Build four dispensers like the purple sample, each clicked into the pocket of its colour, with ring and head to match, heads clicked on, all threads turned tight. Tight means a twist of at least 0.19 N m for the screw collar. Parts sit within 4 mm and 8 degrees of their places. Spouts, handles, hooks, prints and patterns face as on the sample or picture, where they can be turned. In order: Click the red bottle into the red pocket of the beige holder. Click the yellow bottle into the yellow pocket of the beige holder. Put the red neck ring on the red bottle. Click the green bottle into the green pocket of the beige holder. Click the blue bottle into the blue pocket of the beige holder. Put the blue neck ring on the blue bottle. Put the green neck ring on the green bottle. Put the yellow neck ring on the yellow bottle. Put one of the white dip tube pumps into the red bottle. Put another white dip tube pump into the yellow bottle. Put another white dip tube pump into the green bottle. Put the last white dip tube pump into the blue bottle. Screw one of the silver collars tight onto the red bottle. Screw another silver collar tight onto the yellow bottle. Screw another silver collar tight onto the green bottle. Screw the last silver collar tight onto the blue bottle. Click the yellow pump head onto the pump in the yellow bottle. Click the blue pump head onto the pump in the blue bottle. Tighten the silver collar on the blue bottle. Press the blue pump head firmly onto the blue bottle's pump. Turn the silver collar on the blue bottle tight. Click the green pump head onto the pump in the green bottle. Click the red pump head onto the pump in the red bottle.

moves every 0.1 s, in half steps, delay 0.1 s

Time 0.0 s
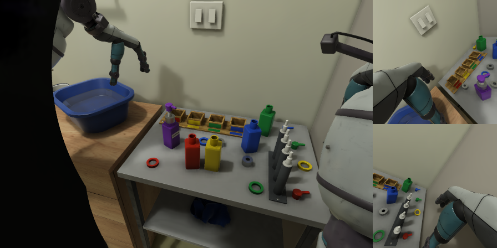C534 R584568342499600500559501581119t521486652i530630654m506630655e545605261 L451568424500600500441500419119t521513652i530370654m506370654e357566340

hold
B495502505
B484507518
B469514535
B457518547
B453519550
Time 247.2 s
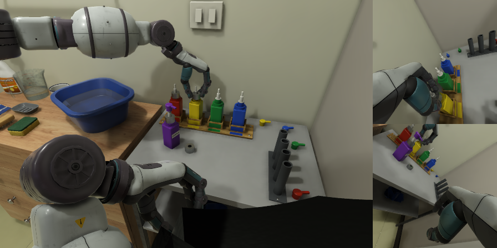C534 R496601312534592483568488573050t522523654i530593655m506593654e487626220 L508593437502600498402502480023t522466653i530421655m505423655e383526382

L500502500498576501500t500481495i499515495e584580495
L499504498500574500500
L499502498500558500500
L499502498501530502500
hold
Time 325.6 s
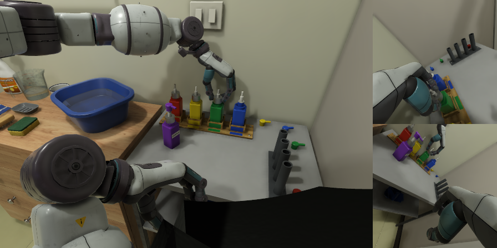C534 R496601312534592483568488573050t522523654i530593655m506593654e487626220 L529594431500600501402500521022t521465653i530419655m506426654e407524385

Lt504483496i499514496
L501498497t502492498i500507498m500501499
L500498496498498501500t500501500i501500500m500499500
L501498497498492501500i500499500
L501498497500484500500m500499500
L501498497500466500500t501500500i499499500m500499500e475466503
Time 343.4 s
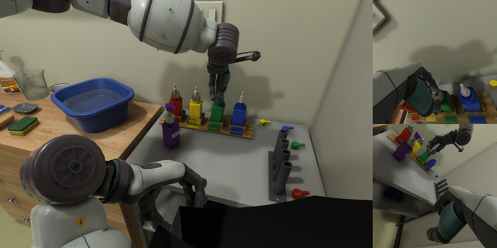C534 R495601312534592483568488573050t522523654i530593655m506593654e487626220 L528595431500600500503500400019t522465653i530417654m506433653e423498385

L502500499499556498500t501488497
L504498498499554498500t502487497m501503500
L502500499499554498500i500513497
L500500500499554498500t502484496i500513497e462498500
L500500500499556498500i500514497m500503500
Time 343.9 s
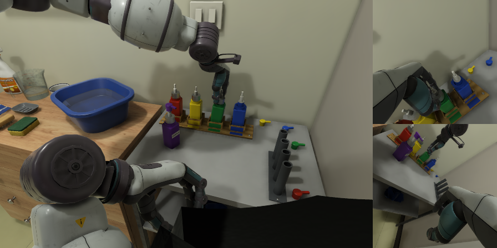C534 R496601312534592483568488573050t522523654i530593655m506593654e487626220 L529595431499600500450499413016t521464653i530418654m506437653e409497386

L502500499499556498500t502481495i499515496m500503499
L501502497500556500500t503480494i499517495m500504498e482500500
L501502497500554500500m500502499
L499500498499554498500t504479494i500519494m500503499
L499500498499552498500
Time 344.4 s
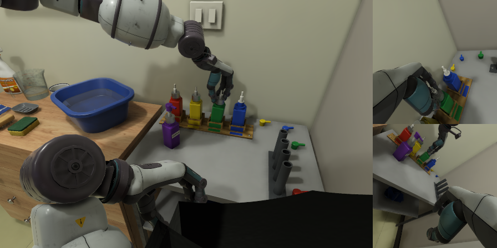C534 R496601312534592483568488573050t522523654i530593655m506593654e487626220 L529595430499600500418499443013t520462652i530418655m506439652e406497386

L500500500500552500500e486562502
L502500499500554500500m500501500
L500502500497556499500
L499502498499556498500
L499500498500540500500i499520494m500499500
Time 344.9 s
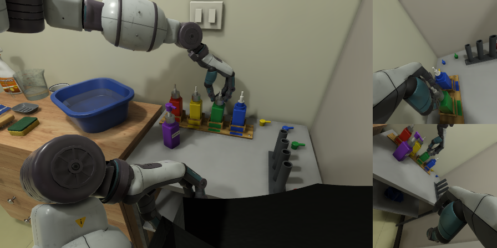C534 R496601312534592483568488573050t522523654i530593655m506593654e487626220 L529595430500600500401500487012t520462653i531418655m506441652e403511386

L499500498500518500500
hold
hold
Lt505483495i499518495
Lt502493498i499508498
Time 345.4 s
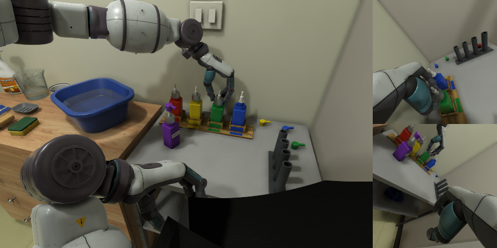C534 R496601312534592483568488573050t522523654i530593655m506593654e487626220 L529595430500600500400500505013t520462652i531416655m506440652e405517386

Lt500501500i500500499
Li500499500m500499500
Lt500501500
Li500499500m500498500
Lt501502500i500499500m500497500
Lt501506500i500495499m500490500
Lt501510500i499492499m500486500
Li499491499m500479501
Lt501505501i499496500m501474501
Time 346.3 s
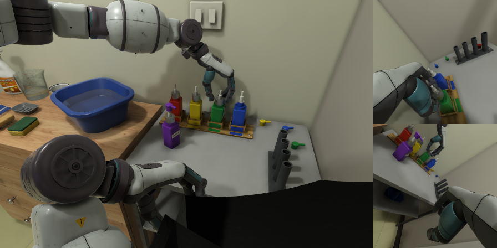C534 R496601312534592483568488573050t522523654i530593655m506593654e487626220 L529595430500600499400500505031t520470653i530408654m506428652e405517386

Lt501500501i500501501m500483502
Li500504500m500495501
Li500504500m500503501
Li500503500
Li500503500
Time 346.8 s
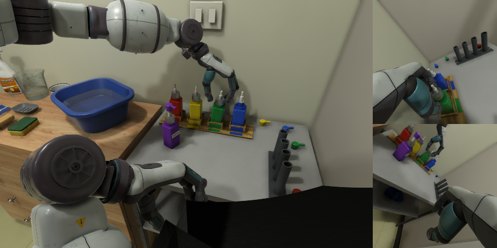C534 R496601312534592483568488573050t522523654i530593655m506593654e487626220 L529595430500600500400500505041t521472653i530409655m506411654e405517386

Li500503500
L500502500
hold
hold
hold
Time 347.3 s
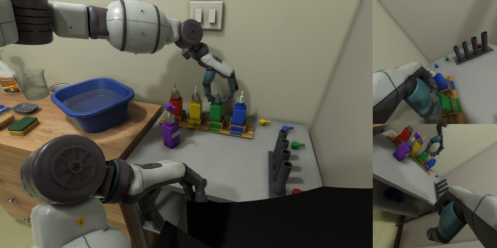C534 R496601312534592483568488573050t522523654i530593655m506593654e487626220 L529595430500600500400500505039t521472654i530412655m506412654e405517386

hold
L500500500501478502500t500498500i500501500e491464500
L500500500501454502500t500499500
L500496500502444499500t501493499i500504499m500501500e489426501
L499500498500446500500t500498500i500502500
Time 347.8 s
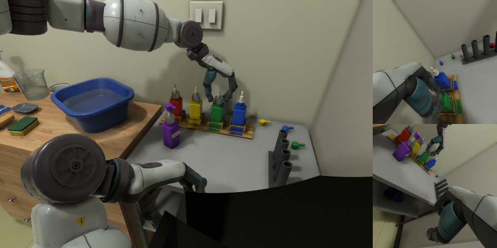C534 R496601312534592483568488573050t522523654i530593655m506593654e487626220 L529595430499600500401499484038t521471654i530413655m506412654e404511386

L500498500500448500500t500496499i500502500
L500500500500450500500t500490498i500506499m500503499e502470499
L500502500500450500500t500501500i500500501m500502500e496506500
L498504501500444500500i500499500e492542502
L500498504502432499500t500507501e496566502
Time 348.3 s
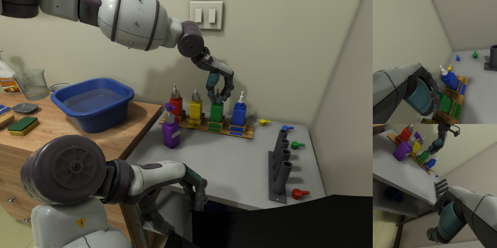C534 R496601312534592483568488573050t522523654i530593655m506593654e487626220 L529595430499600499419499442028t522464653i530417655m506414654e404501386

L498502505503422501500e509580500
L500498504501410502500t500501500
L501498502501400502500
L501500502501402502500e581514499
L500504500501412502500
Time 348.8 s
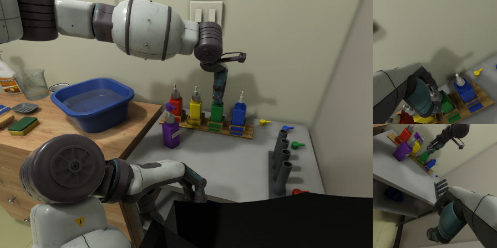C534 R495601312534592483568488573050t522523654i530593655m506593654e487626220 L528595431500600499482499402034t521469653i530415654m506415654e409514386

L498500501501442502500
L499500498500474504500
hold
hold
L500502500
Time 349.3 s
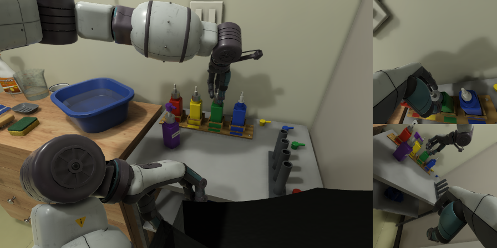C534 R495601312534592483568488573050t522523654i530593655m506593654e487626220 L528595431499600500516500401034t522469653i530415654m506415654e421517385

L500502500500500500500
L500502500t500496500i500503500m500503500
L502500499t500495500i500504500m500504500
Lm500504500
Lt500501500i500499500m500504500
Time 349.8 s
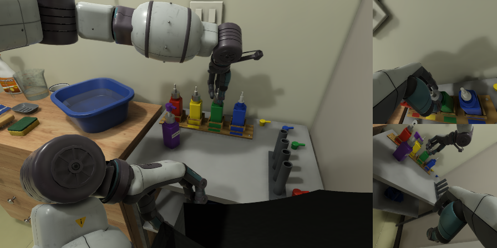C534 R496601312534592483568488573050t522523654i530593655m506593654e487626220 L529595431499600500516500401028t521467653i530417655m506418654e421517385

L500500500500506500500m499504500
L500500500500512500500m499504500
L500500500500526500500m500504500e475490503
L499500498500544500500m500505500
L499498498500554500500t500494499i500503500m500501500
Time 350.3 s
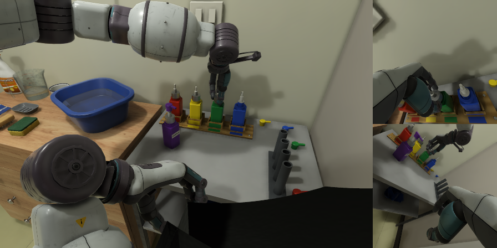C534 R496601312534592483568488573050t522523654i530593655m506593654e487626220 L529595431499600500497500400028t521468653i530416654m506424654e417516386

L498498501499556498500t501485497i500509498m500502499e447492501
L500498500499556498500t502478494i500513496m501504497
L502498499501556497500t502479494i500514496m501506497
L501502497499556498500t502480494i499516495m500507497e458496500
L501500497499556498500i499516496
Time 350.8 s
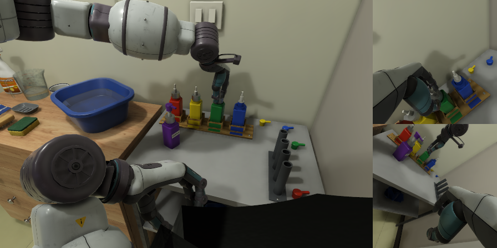C534 R495601312534592483568488573050t522523654i530593655m506593654e487626220 L529595431499600500450499414022t521464653i530417654m506425653e405514386

L501500497499556498500m500506498
L499500498499556498500
L500500500499556498500e484494499
L500500500500554500500
L500500500500554500500
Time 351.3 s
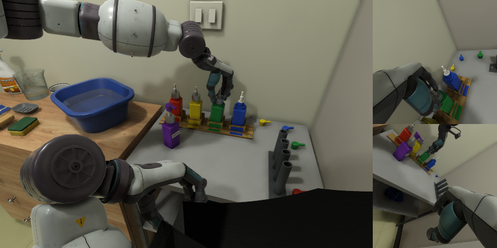C534 R496601312534592483568488573050t522523654i530593655m506593654e487626220 L529595430499600501417500444022t521464653i530417655m505426653e400513386

L500500500499556498500
L500500500497556499500
L499500498498556501500
L501500497500542500500
Lt498480494i500517495m501502499
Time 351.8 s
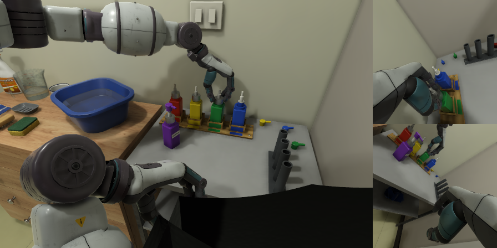C534 R496601312534592483568488573050t522523654i530593655m506593654e487626220 L529595431500600501400500491021t525464653i530416655m505428653e402520385

hold
L499498498500500500500
hold
hold
hold
hold
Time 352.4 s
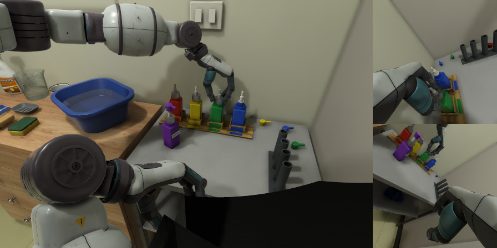C534 R496601312534592483568488573050t522523654i530593655m506593654e487626220 L529595431500600500400500492020t523463653i530416655m506427653e402521385

Lt498481495i499518495
Lt500471490i499524492m500505498
Lt501466487i499528490m500507497
Lt501464486i500530489m501509497
L501498497500502500500m501508497
L501498497500506500500t503465486
L500498496500510500500i498530489
L500498496501510502500
L500498496501510502500
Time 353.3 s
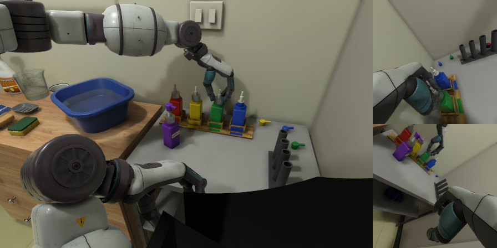C534 R496601312534592483568488573050t522523654i530593655m506593654e487626220 L529595431500600500400500495017t520461652i532417655m506431652e402522385

Li498531488m500504498
L500500496500504500500
hold
hold
Lt503473490i501524492m501503499
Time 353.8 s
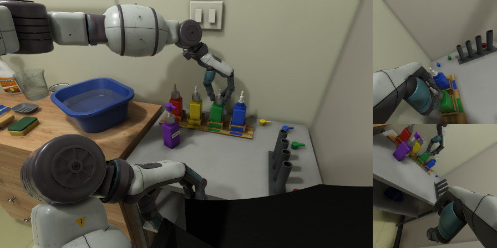C534 R496601312534592483568488573050t522523654i530593655m506593654e487626220 L529595431500600501400500500017t520461652i528416655m505431652e403523385

Lt501491498i501508498m500501500
Lt500501500i500499500m500499500
L500500496500498500500
L500500496500492500500t499501500i499500500m500499500
L499500498500484500500i499500500m500498500
L499500498501468502500t500502500i499498500m500496500
L501500497501452502500t500506500i500495500m500489501e484458503
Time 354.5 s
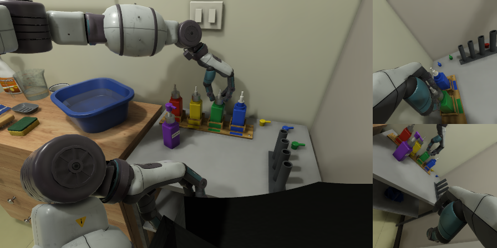C534 R496601312534592483568488573050t522523654i530593655m506593654e487626220 L529595431500600500400500494022t520464653i528413655m505430652e402522385

L501498497500444500500t501507500i501495499m501484501
L499500498500440500500i502498499m501484501e487494500
L498500501500438500500t501501500i501502499m501494501e488534494
L499502503502434499500i501503500m500500501e497562493
L500500504503424501500i500504501m500503501e511576490
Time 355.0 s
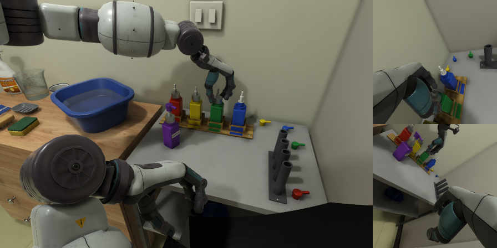C534 R496601312534592483568488573050t522523654i530593655m506593654e487626220 L529595430499600499414499449039t521470653i529410654m506412654e399519385

L499502503503414501500
L499498503503410501500i500503500
L501496502503412501500
L500502500501420502500
L500500500501436502500e559506499
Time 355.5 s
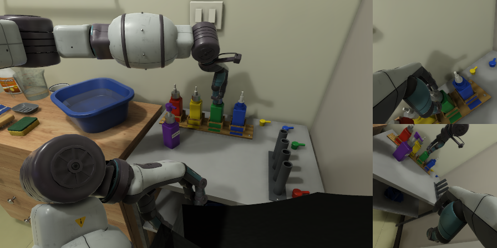C534 R496601312534592483568488573050t522523654i530593655m506593654e487626220 L528595431500600499470499405034t521470653i530414655m506415655e406531384

L500500500503464501500
hold
L498502501502498504500
hold
hold
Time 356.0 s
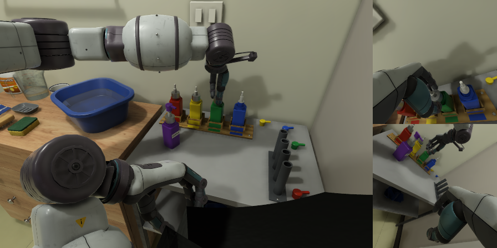C534 R495601312534592483568488573050t522523654i530593655m506593654e487626220 L528595431500600500500500400034t521470653i530415655m506415655e414532384

hold
hold
hold
L504500498
L506500499
L506500499
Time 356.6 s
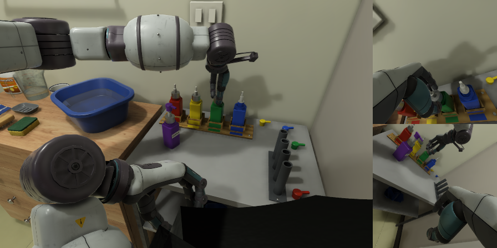C534 R496601312534592483568488573050t522523654i530593655m506593654e487626220 L529595431500600500500500400034t521470653i530415655m506415655e415532384

hold
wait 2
Lt500498500i500503500m500504500
Lt500496500i500505500m500505500
Lm500505500
L500500500500502500500t500496500i500505500m500505500
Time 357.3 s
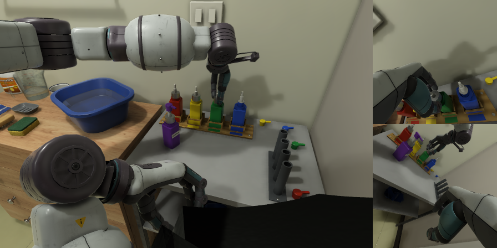C534 R496601312534592483568488573050t522523654i530593655m506593654e487626220 L529595431499600500500500400029t521468653i530418655m506418655e415532384

L500500500500508500500t500501500i501500500m500505500
L499500498500516500500t501493499i500505499m500502499
L499500498499526498500t502478494i500514496m500506497
L500500500499534498500t503471491i499518494m500507496
L498500501500538500500t502471490i499518493m500509496e465492501
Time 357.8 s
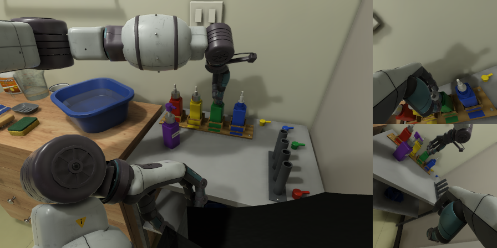C534 R496601312534592483568488573050t522523654i530593655m506593654e487626220 L529595430500600500485500401024t522465653i530420655m506421654e411532384

L500500500500534500500t502469489i499521493m501510496
L500498500500520500500t502468488i500522492m501510496
L500500500499508498500t501465486i500525490m501511495
hold
L500500500500500500500i498524491
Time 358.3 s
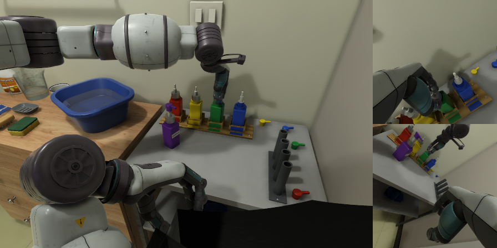C534 R496601312534592483568488573050t522523654i530593655m506593654e487626220 L529595431499600500467500406022t524463652i531420654m506422654e407531384

Lt499466487
hold
hold
L500500500
hold
L500500500500508500500
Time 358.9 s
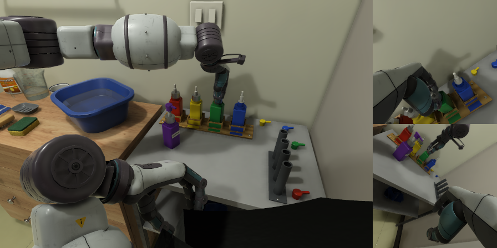C534 R496601312534592483568488573050t522523654i530593655m506593654e487626220 L529595430499600500467500406022t524463652i529420654m505422654e407531384

L500500500500518500500
L500500500500522500500
L500500500500524500500t498466487
L500500500500524500500
L500500500500520500500
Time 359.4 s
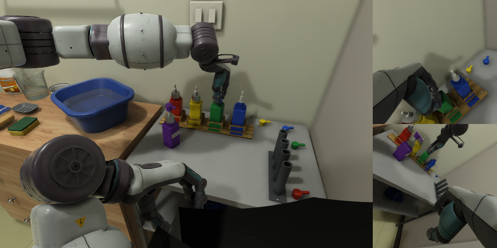C534 R496601312534592483568488573050t522523654i530593655m506593654e487626220 L529595431499600500453500412021t525463653i529420654m505423653e404531384

L500500500500512500500t495466486i500525491m501510496
hold
hold
L502500499499494498500t496474491i501519493m501507497
L502500499499484498500t498491498i500507498m501503499e507498501
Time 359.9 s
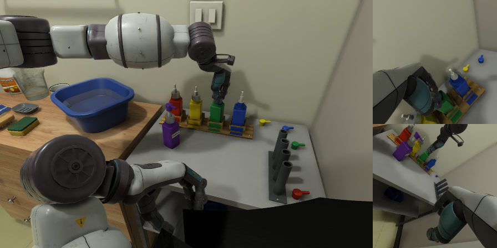C534 R496601312534592483568488573050t522523654i530593655m506593654e487626220 L529595430499600500448500415021t526463652i528420654m505423654e403531384

L502500499502480499500t500501500i499500500m501500500
L502500499502480499500i499499500m500499500
L500500500500484500500
L500500500500488500500t501500500i500499500m500499500
L500500500500492500500t501502500i500497500m500498500
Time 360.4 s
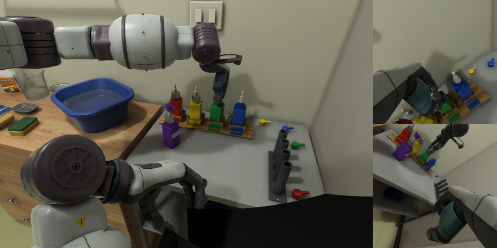C534 R496601312534592483568488573050t522523654i530593655m506593654e487626220 L529595430500600500463500407026t526466653i528418655m505421654e405532384

Lt500503500i500496500m500497500
L500500500500498500500t500503499m500497499
Lt500501500i500499500
Lt499500500i500501500m500498500
Lt497500501i501501500
L498500501m501498501
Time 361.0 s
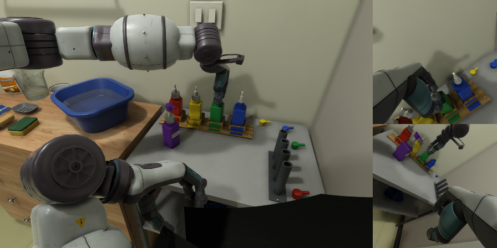C534 R496601312534592483568488573050t522523654i530593655m506593654e487626220 L529595430500600500465500406033t525469653i529415655m505416654e406532384

L496500500t497500500
L494500501t498500500
hold
hold
hold
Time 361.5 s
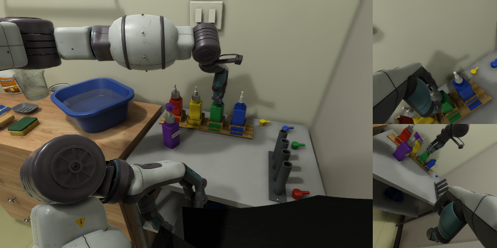C534 R496601312534592483568488573050t522523654i530593655m506593654e487626220 L529595430500600500465500406033t522469653i529415655m506415654e405532384

Lt500498500i500502500m500501500
Lt500495500i500505500m500504500
hold
L500500500500498500500t500496500i500505500m500504500
L500500500500494500500t500501500i501500500m500504500
L500500500500488500500m500504501
L500500500500486500500m500505500
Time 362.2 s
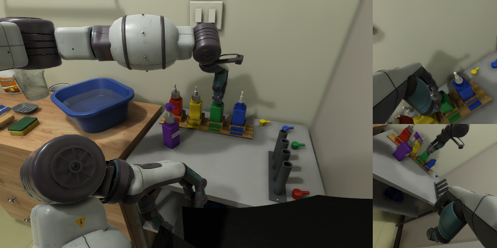C534 R496601312534592483568488573050t522523654i530593655m506593654e487626220 L529595430501600500467501406027t522466654i530418655m506420654e405532384

L500500500500488500500t500492498i500506498m500501499
L500500500500492500500t502477494i499515496m500505497
Lt502475493i499516496m500505497
Lt503474492i499517495m500507497
L502500499t503473491i499519494m500508496
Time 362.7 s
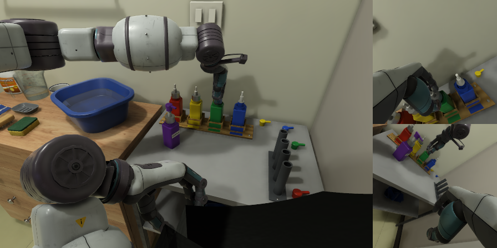C534 R496601312534592483568488573050t522523654i530593655m506593654e487626220 L528595431501600500475500403023t521464653i530419655m506422654e407533384

hold
L500500500m501508497
hold
hold
L500504500
L500510500e503496501
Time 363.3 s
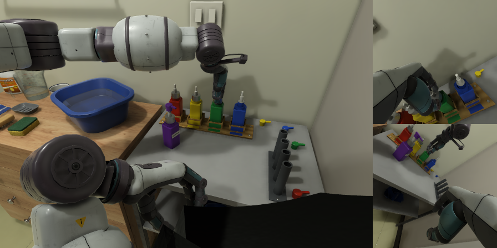C534 R496601312534592483568488573050t522523654i530593655m506593654e487626220 L529595431501600500475501403023t522464653i530419655m506422654e407533383

L500514500
L500518500t503471490i500522493m500509496
L500522500t503467488i500524492m500511496
L500526500t504464486i499526490m501512495
L498526501
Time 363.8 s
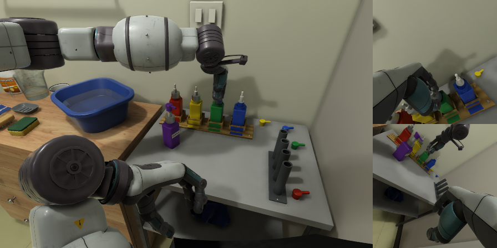C534 R495601312534592483568488573050t522523654i530593655m506593654e487626219 L529596431501600501475501403021t521463653i531420655m505422654e408533384

Lt505463485
Lm501511496
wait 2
L497518499
L497514499
L498510501
L498506501
hold
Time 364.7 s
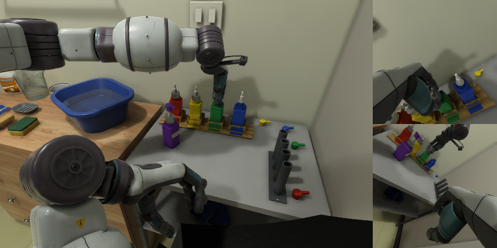C534 R496601312534592483568488573050t522523654i530593655m506593654e487626220 L529596431501600501475501403022t521463653i530420654m506422653e408533384

hold
L500502500500500500500
hold
hold
hold
L500500500
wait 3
L500504500t503473491i499518494m500508497
L498506501498500501500t501492498i500505499m500502499
L497506499t500501500i500499500m500499500
hold
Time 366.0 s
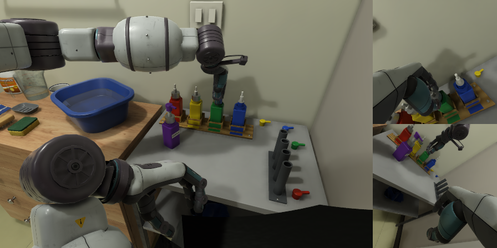C534 R496601312534592483568488573050t522523654i530593655m506593654e487626220 L529596431501600500475501403023t521464653i531419655m505422654e408533384

Lt500501500m500499500
Li499500500
L500504500t500503500i500498500m500497500
Lt500508500i500493500m501492500
Lt500509500i500491499m501490500
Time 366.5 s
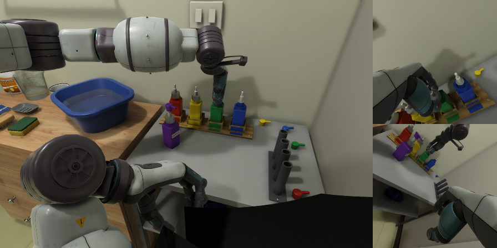C534 R496601312534592483568488573050t522523654i530593655m506593654e487626220 L529597430500600500475500403032t521468653i530415655m506417654e408533383

Lt500505500i499494499m500494500
Lt500501500i499499500
hold
L500498500
L500486500i500501500
L500468500m500500501
